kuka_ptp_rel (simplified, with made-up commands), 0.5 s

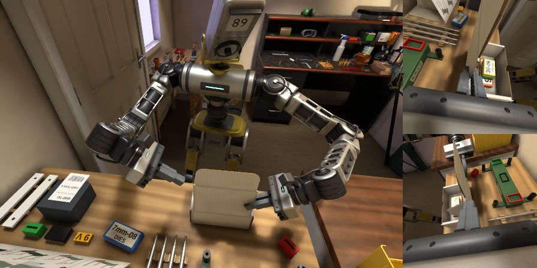R joints 66 10 -30 68 90 -96 127, 524 9 233, -14 81 -57, 99 17 0, 0. L joints 54 62 -53 95 -59 65 -62, 476 201 140, 14 -81 -58, -99 -17 0, 6. Torso joints 381. Base. Camera 826 149 641, -76 -21 -61, -28 96 2

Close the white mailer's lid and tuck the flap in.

R: PTP_REL {A1 3.88, A2 -9.86, A3 -3.53, A4 -3.23, A5 -4.09, A6 5.13, A7 5.53}
L: GRIP(6.1)
